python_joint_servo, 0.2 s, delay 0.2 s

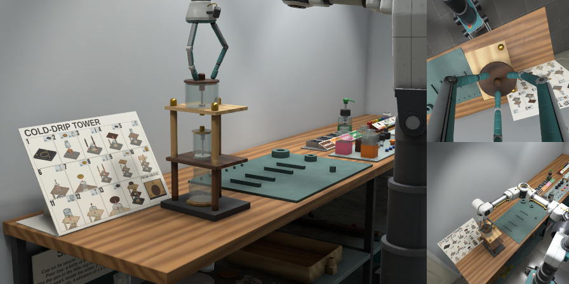R joints 95 15 -84 92 95 -97 49, 577 45 391, 0 0 -100, 88 47 0, 49, tips 0 -31 200, 27 16 200, -27 16 199. Torso joints 528. Base. Camera -185 1524 518, 43 -88 -19, -90 -44 0
arm.servo_j([1.664, 0.270, -1.466, 1.603, 1.665, -1.698, 0.855])
arm.gripper.move(0.049)
arm.move_thumb(0.000, -0.031, 0.200)
arm.move_index(0.027, 0.016, 0.200)
arm.move_middle(-0.027, 0.016, 0.199)
torso.move(0.528)
base.move(0.000, 0.000, 0.000)

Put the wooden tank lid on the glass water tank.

arm.servo_j([1.694, 0.291, -1.447, 1.642, 1.700, -1.721, 0.880])
arm.gripper.move(0.050)
torso.move(0.529)
